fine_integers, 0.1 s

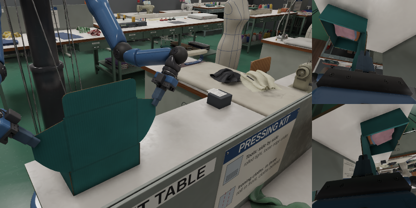R 610 -232 279, 9 64 -76, -99 14 0, 2. L 605 228 279, 11 -63 -77, 99 16 0, 2. Base. Camera 1297 -302 724, -70 55 -46, 60 80 3
60954,-23225,27927,-16701,19201,6097,216,60480,22771,27896,16460,19393,-5988,216,0,0,0

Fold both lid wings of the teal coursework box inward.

59659,-22916,27869,-15188,20173,5546,0,59131,22444,27843,14939,20350,-5434,24,-17,0,-1
